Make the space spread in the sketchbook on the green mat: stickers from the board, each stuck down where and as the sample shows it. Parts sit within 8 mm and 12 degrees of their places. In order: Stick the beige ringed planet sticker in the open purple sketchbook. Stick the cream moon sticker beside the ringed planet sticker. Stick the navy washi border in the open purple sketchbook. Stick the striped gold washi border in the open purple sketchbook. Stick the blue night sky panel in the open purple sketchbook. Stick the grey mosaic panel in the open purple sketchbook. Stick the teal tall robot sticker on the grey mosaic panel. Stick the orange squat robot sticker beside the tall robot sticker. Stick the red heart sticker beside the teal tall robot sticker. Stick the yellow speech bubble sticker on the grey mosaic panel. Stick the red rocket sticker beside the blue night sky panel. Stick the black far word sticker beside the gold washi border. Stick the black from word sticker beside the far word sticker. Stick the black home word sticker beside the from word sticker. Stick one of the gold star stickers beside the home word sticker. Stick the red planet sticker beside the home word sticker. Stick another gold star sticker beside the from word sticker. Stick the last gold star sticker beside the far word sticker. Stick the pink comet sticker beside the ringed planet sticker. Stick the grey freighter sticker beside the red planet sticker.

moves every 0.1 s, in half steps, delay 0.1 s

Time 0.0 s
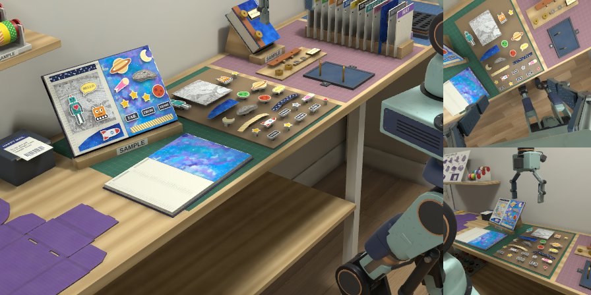C529 R536656698500600501579500561138e607559653

hold
B503503506
B510509520
B518517538
B524523552
B527526558
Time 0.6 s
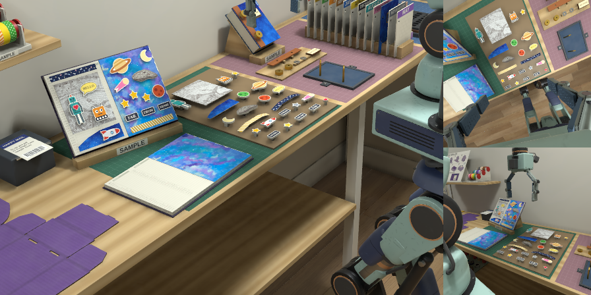C529 R524656691499600501574500567138e601559652

B526525556
B520520544
B512512526
hold
hold
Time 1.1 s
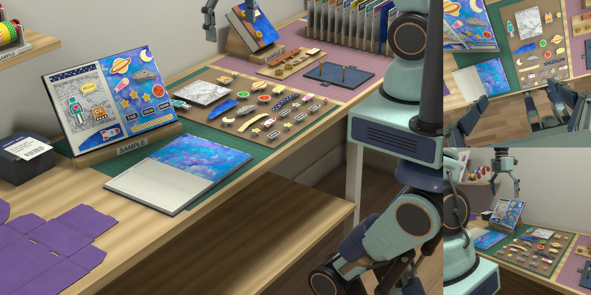C529 R500656674500600501563499578138e580560648

hold
hold
hold
hold
R501504507500508500500
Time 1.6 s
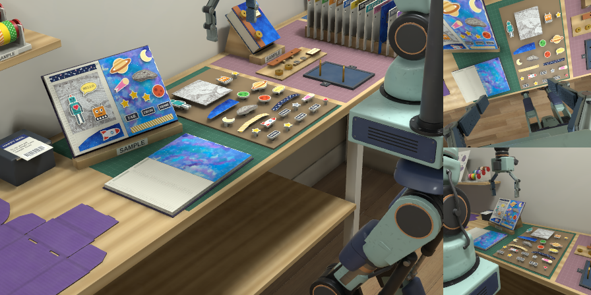C529 R501656675499600501563500578138e581559648

R504512517498518499460
R508522532498528499460
R510530543500534500460
R512538553500536500460
R515540556500536500460
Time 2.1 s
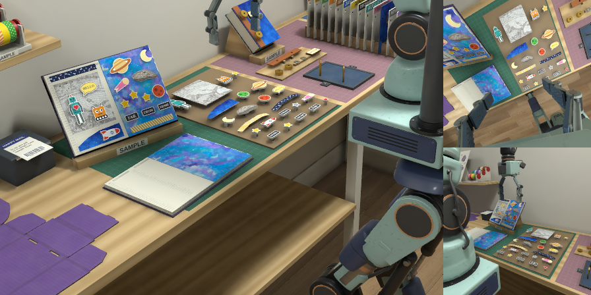C529 R503661683500600500579500561113e579560650

R516542561500538500460
R514542560502536501460
R514544560503536499500
R515542558500536500500
R515544558500538500500
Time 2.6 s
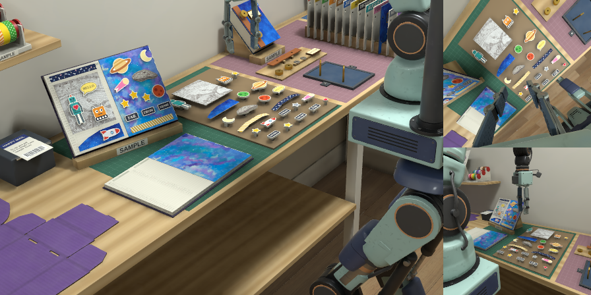C529 R508673699500600500595500530052e574563657

R515544558502536501500
R514546560502536501500
R515546558502536501500
R515548558500536500500
R515550558500536500500
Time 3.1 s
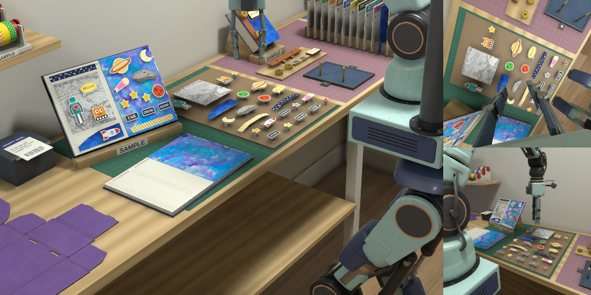C529 R512686716500600500600500495052e567568665

R515550558502536501500
R515552558502538501500
R514554560502538501500
R515558558500536500500
R514556554501536498500
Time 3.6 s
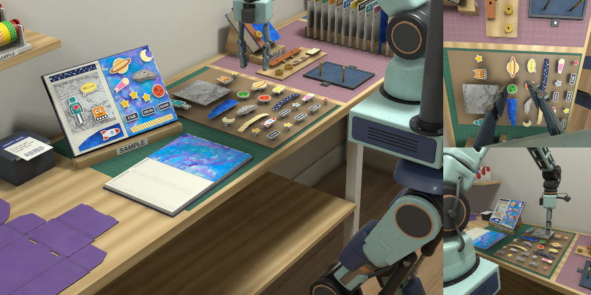C529 R516701732500600500592500460052e560577676

R512552544503536499500
R507542531502528501500
R505530519502520501500
R502516510502510501500
R500506500
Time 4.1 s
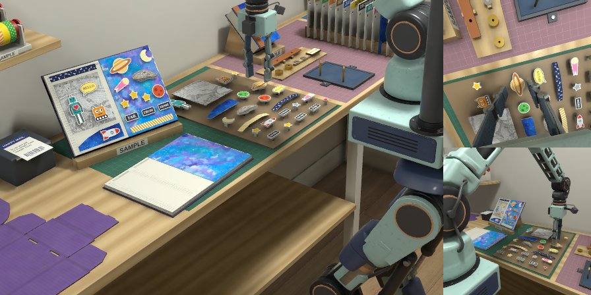C529 R518712742500600500578500438052e555587684

hold
R498500499500500500500
R500500500
hold
hold
hold
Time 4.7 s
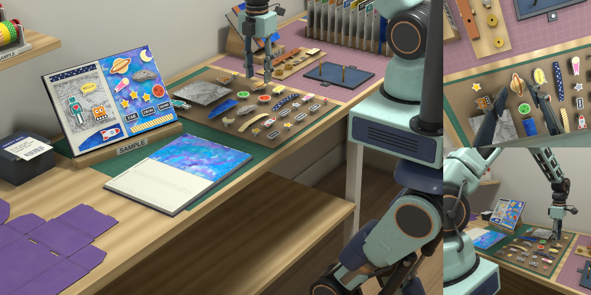C529 R518713741500600500578500437052e554587684

R503512499
R504524500
R503526499
R500520500
R500510500
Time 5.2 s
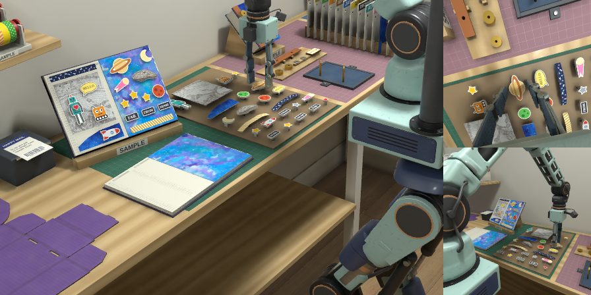C529 R519717741500600500578500437052e553589686

hold
hold
R500500500500500500483
hold
hold
hold
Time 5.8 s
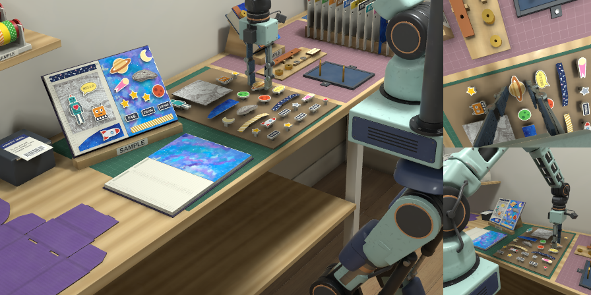C529 R519718741500600500578500437042e553590686

R500498500
R500486500
R499472497500500500495
R495466487500498500500
R487470475500496500500
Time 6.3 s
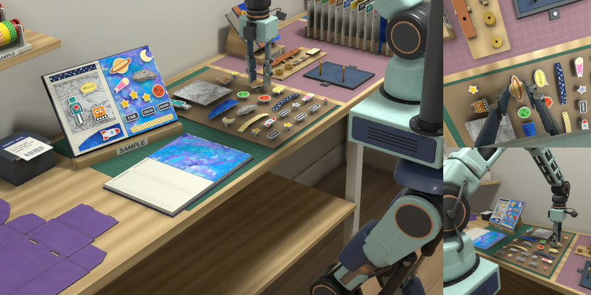C529 R519715741500600500578500437039e554588685

R474476452500494500500
R462480430500492500500
R453484415500492500500
R451490410498492499500
R447496408498492499500
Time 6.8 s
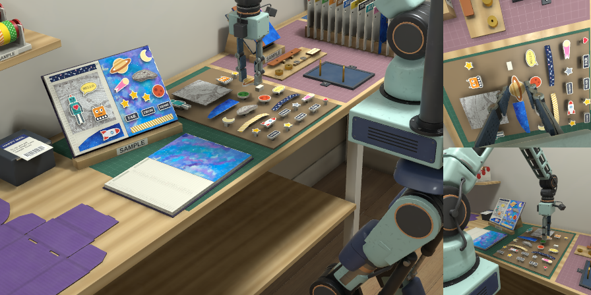C529 R511709726500600500581500442039e553582675

R447500408500492500500
R445500410500492500500
R445500408498492499500
R443500409498492499500
R442500411500494500500
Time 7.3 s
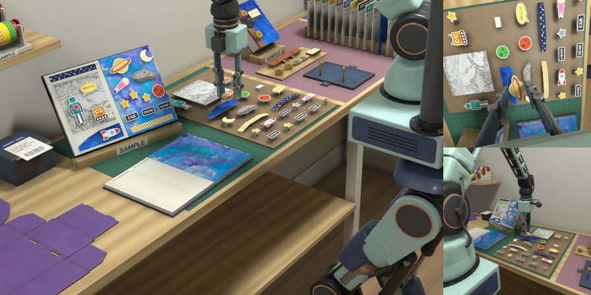C529 R496708701500600500586500449039e548580662

R440500410499494502500
R439500412499492502500
R439500412499492502500
R441502414500492500500e477516467
R441502414500492500500
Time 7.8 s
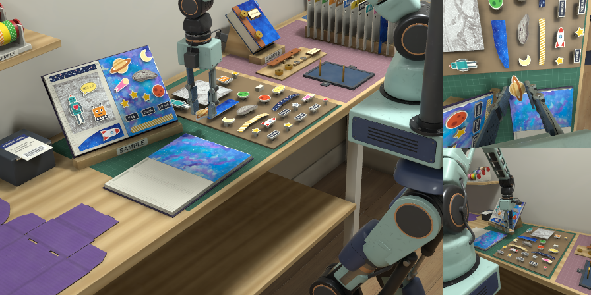C529 R479708676500600500589500455039e541582650

R441506419500492500500
R443512424499492502500
R453518437499492502500
R465522455499494502500
R479522474499496502500
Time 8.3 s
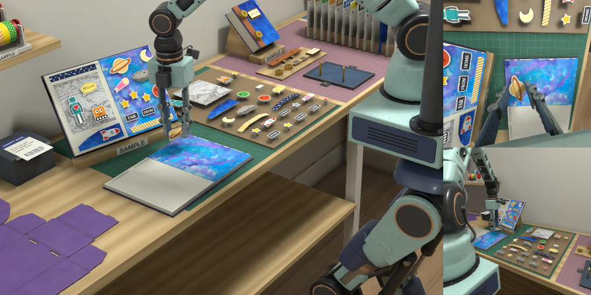C529 R463711655500600500592500462039e533590641

R489516489
hold
R500502500
hold
hold
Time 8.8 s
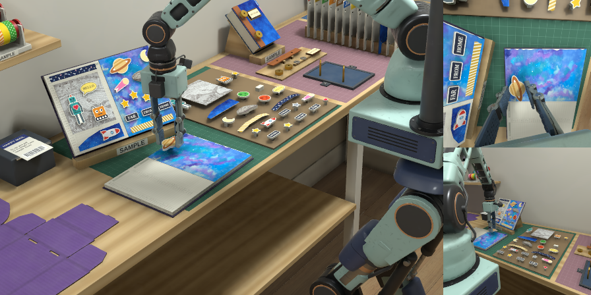C529 R460714651500600500593500463039e531593640

hold
R498508499
R496518498501500498500
R496520498
R498518499
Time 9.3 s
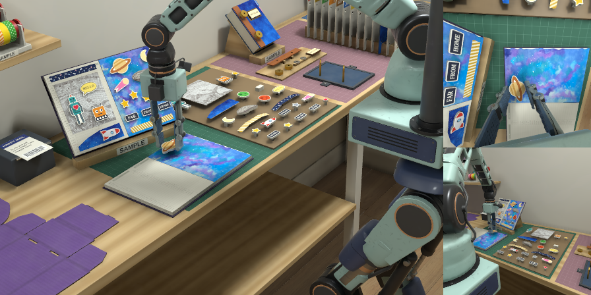C529 R460717651501600500593499463039e530595640

R500510500
R500506500500500500510
R500504500500500500505
hold
hold
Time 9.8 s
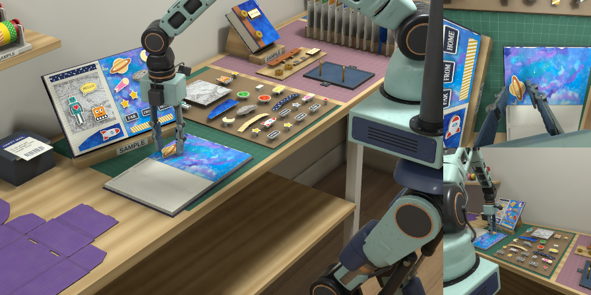C529 R460719651501600500593500463045e528596640

R500498500
R500490500
R500484500
R500486500
R500492500
hold
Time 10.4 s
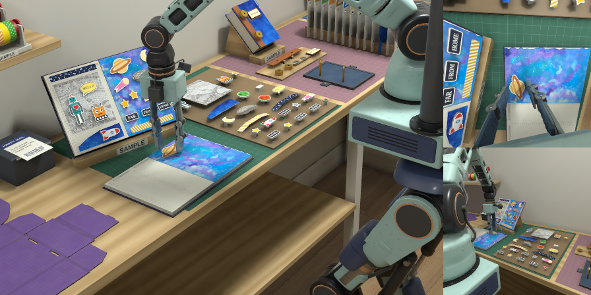C529 R460717651500600500593500463044e529595639

hold
R500500500500500500472
hold
hold
hold
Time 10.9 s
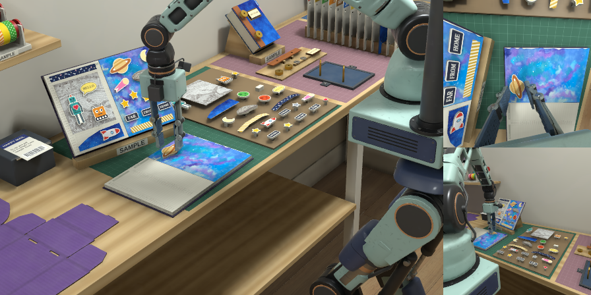C529 R460716651500600500593500463033e529595639

hold
hold
R500502500
R500506500
R500512500
R500514500
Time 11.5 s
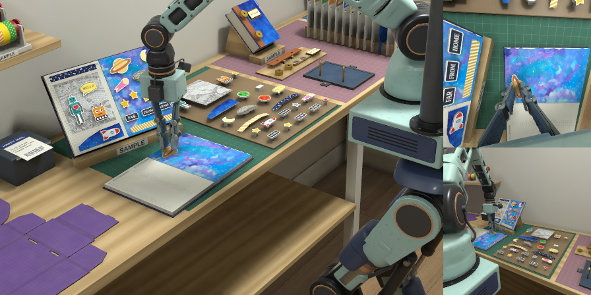C529 R460717651500600500593500463016e529595639

R500512500
R500508500
hold
hold
R500494500
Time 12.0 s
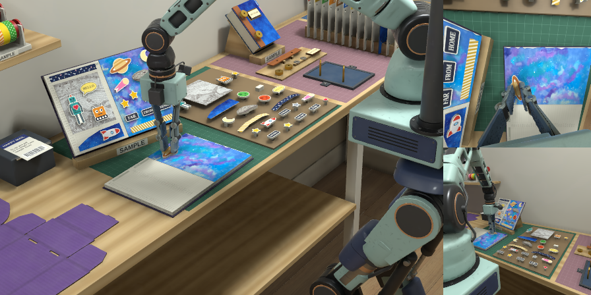C529 R460718651500600500593500463016e529596640

R502480501500500500527
R508468508500502500500
R519464517500506500500
R534470534500510500500
R546474550500512500500
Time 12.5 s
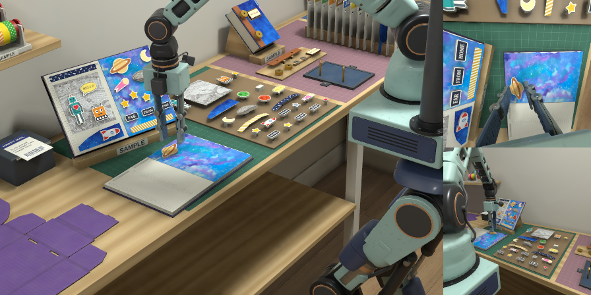C529 R462712654500600500592500460040e532592640

R558482559500512500500
R562488563500514500500
R565494566499514497500
R565498566499512497500
R565502566501512498500
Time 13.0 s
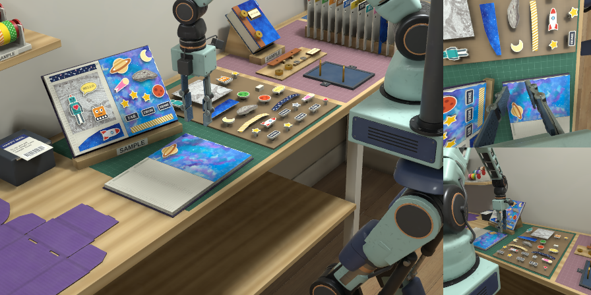C529 R479708671500600500586500449043e541582646

R564504564500514500500
R557508556500514500500
R547514548501512498500
R534516534501510498500
R521518522501506498500
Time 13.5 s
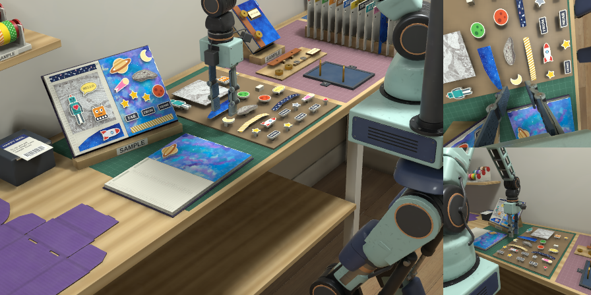C529 R495711686500600500579500439043e547578654

R509512510
R501506503
hold
hold
hold
R498514499500502500500
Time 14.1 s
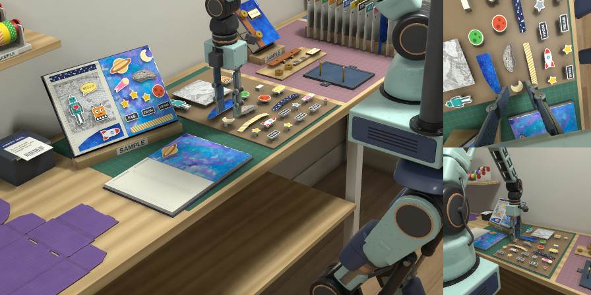C529 R497713688500600500578500438043e546579655

R496526498
R496526498
R498516499
R500510500
hold
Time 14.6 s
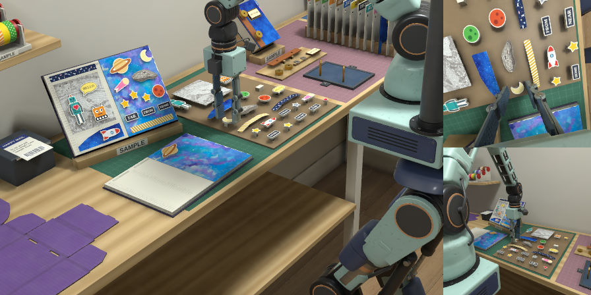C529 R496718688501600500578500437043e543582656

hold
R502498501500500500484
hold
R500500500
hold
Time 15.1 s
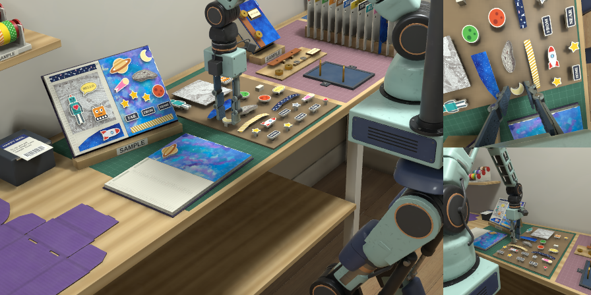C529 R496718688501600500578500437038e543582656

R500498500
R500486500
R498472499500500500495
R490464492
R479464483500498500500
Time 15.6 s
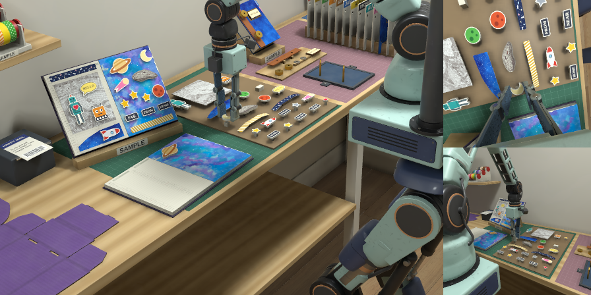C529 R496715688500600500578500437031e545580655

R462472471
R444482457500498500500
R433494448500496500500e475518481
R428500444
R435506449
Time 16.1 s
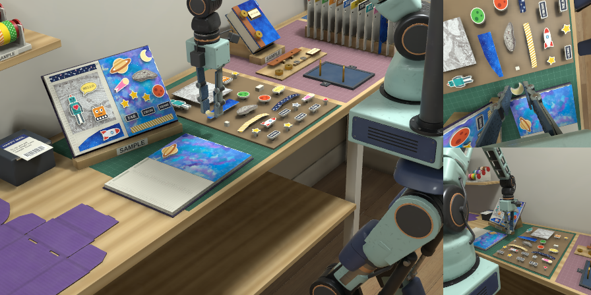C529 R484708678501600500579500439031e543581650

R443514454499498502500
R459524468
R475530481499498502500
R489522491
R496510498
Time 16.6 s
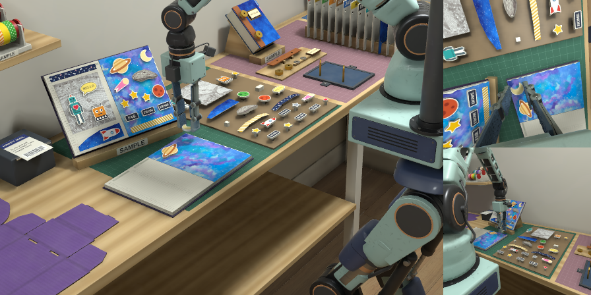C529 R471713668500600500580500440031e535588646

hold
hold
hold
R502508501
R502518501
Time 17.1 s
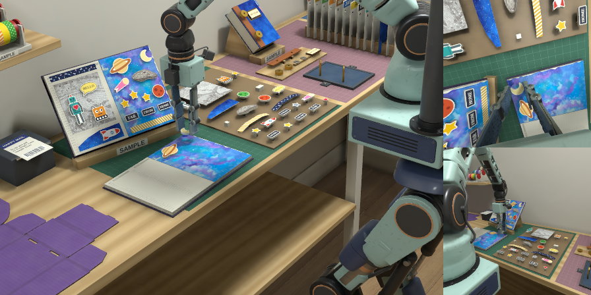C529 R470715668500600500580500440031e534589646

R502520501
R500516500
R500510500
R500506500500500500510
R500504500500500500505
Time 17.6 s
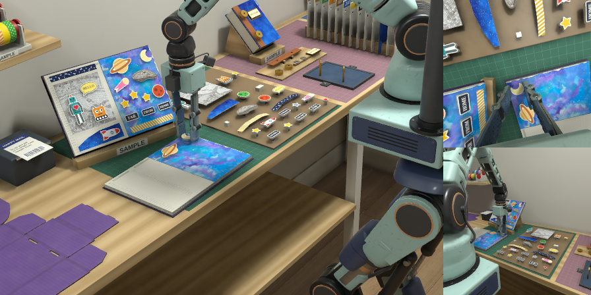C529 R470719668500600500580500440031e533591646

hold
hold
R500498500
R500490500
R500484500
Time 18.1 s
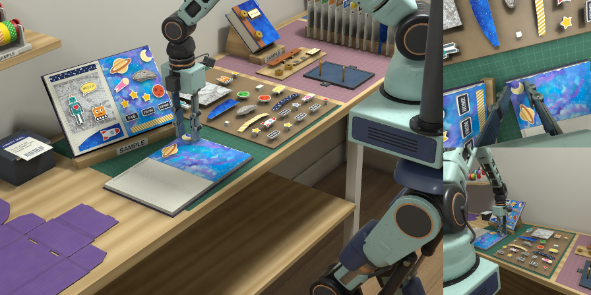C529 R470719668500600500580500440036e532591646

R500486500
R500492500
hold
hold
R500500500501500498473
hold
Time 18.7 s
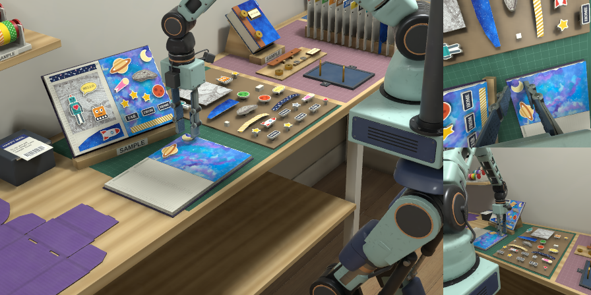C529 R470716668500600500580500440036e534590646

R500500500500500500500
hold
hold
hold
R500504500
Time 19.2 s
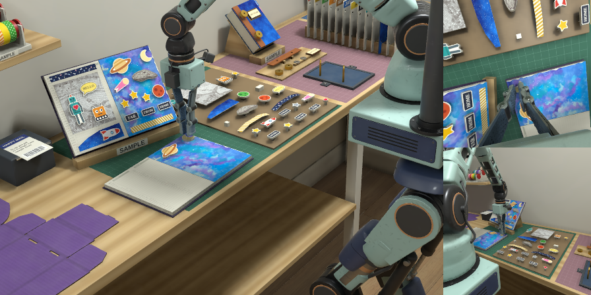C529 R470716668500600500580500440009e533590646

R500510500
R500514500
R500514500
R500510500
hold
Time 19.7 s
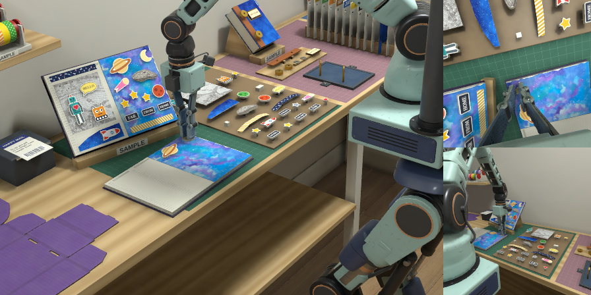C529 R470719668500600500580500440009e532591646

hold
R501492498
R502478501500500500517
R510468508
R523466516
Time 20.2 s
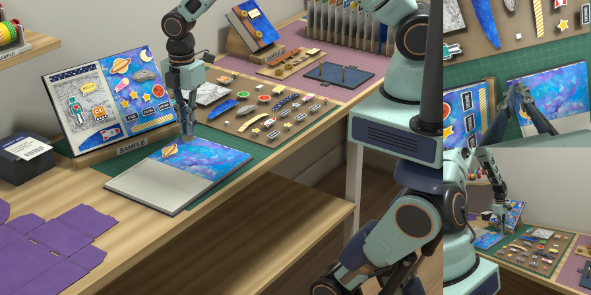C529 R470716668500600500580500440009e533590646

R543470533
R560474547500502500500
R574480557
R580488562
R584496563
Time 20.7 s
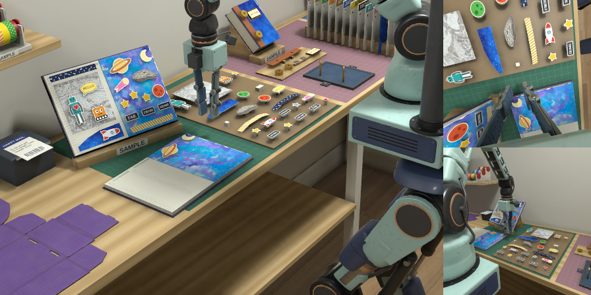C529 R484709678499600500580501440026e543580650

R584498563499502497500
R583500565
R582500563
R584500563
R584500563500502500500
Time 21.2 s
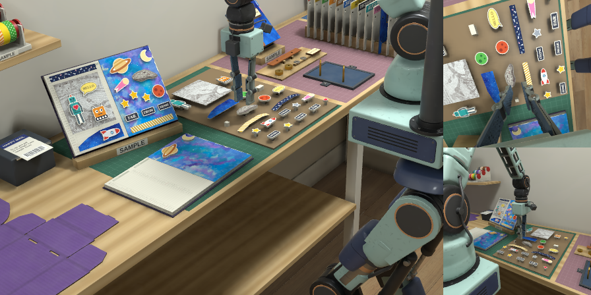C529 R510708697500600500579500439026e554574659

R582502563
R581504565501502498500
R576510558
R560514547
R543518533
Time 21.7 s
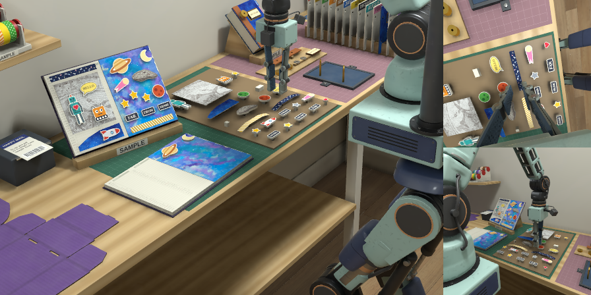C529 R530709713500600499578500438026e563572668

R528518521
R511514509
R503506503502502501500
R500502500
hold
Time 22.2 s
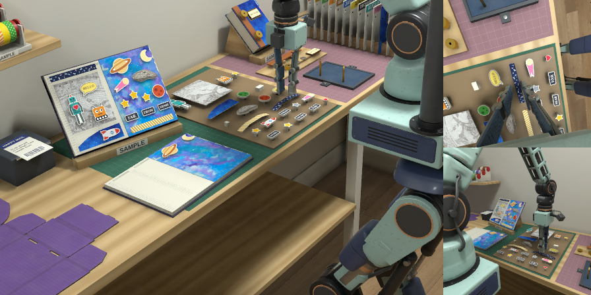C529 R537713718500600500578500437026e564573673

hold
R500516500
R502532501
R501532503
R499522502
